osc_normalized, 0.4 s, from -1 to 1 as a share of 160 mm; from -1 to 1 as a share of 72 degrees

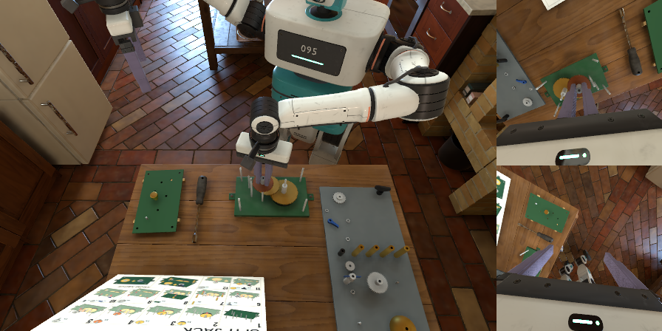R 450 -361 357, -1 0 -100, -68 -73 0, 128. L 487 33 148, 0 0 -100, 20 -98 0, 14. Base. Camera 844 210 812, -47 -30 -83, -49 87 -3

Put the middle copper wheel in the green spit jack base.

[0.000, 0.000, 0.000, 0.000, 0.000, 0.000, -1.00, 0.003, -0.002, -0.053, 0.000, 0.000, 0.000, 1.00, 0.000, 0.000, 0.000]
